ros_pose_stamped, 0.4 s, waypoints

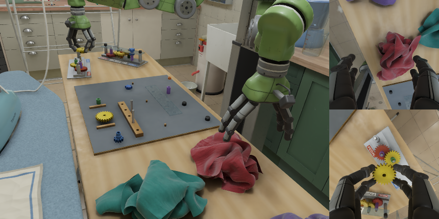R 658 -305 110, 0 1 -100, 78 -63 -1, 39, tips 19 -27 146, 18 28 146, -18 28 146, -18 -27 146. L 377 536 123, 0 0 -100, 95 -32 0, 126, tips 18 74 147, 18 -74 147, -18 -74 147, -18 74 147. Base. Camera 787 893 454, -37 -79 -49, -91 40 4
right_pose: {position: {x: 0.6583, y: -0.3051, z: 0.1101}, orientation: {x: -0.902, y: -0.432, z: 0.001, w: 0.004}}
right_gripper: {position: 0.0386}
right_thumb: {thumb_x: 0.0188, thumb_y: -0.0269, thumb_z: 0.1463}
right_index: {index_x: 0.0184, index_y: 0.0277, index_z: 0.1463}
right_middle: {middle_x: -0.0184, middle_y: 0.0277, middle_z: 0.1462}
right_ring: {ring_x: -0.0184, ring_y: -0.0270, ring_z: 0.1461}
left_pose: {position: {x: 0.3773, y: 0.5357, z: 0.1225}, orientation: {x: -0.812, y: -0.584, z: -0.001, w: 0.000}}
left_gripper: {position: 0.1261}
left_thumb: {thumb_x: 0.0184, thumb_y: 0.0740, thumb_z: 0.1466}
left_index: {index_x: 0.0184, index_y: -0.0741, index_z: 0.1465}
left_middle: {middle_x: -0.0184, middle_y: -0.0741, middle_z: 0.1465}
left_ring: {ring_x: -0.0184, ring_y: 0.0741, ring_z: 0.1465}
base: {forward: 0.0000, left: 0.0000, turn_left: 0.000}

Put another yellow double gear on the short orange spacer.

right_pose: {position: {x: 0.6701, y: -0.3366, z: 0.0974}, orientation: {x: -0.903, y: -0.430, z: 0.000, w: -0.001}}
right_gripper: {position: 0.0242}
right_thumb: {thumb_x: 0.0184, thumb_y: -0.0136, thumb_z: 0.1421}
right_index: {index_x: 0.0184, index_y: 0.0076, index_z: 0.1399}
right_middle: {middle_x: -0.0184, middle_y: 0.0077, middle_z: 0.1399}
right_ring: {ring_x: -0.0184, ring_y: -0.0081, ring_z: 0.1401}
left_pose: {position: {x: 0.3772, y: 0.5360, z: 0.1222}, orientation: {x: -0.815, y: -0.580, z: 0.000, w: 0.001}}
base: {forward: 0.0001, left: 0.0000, turn_left: 0.000}
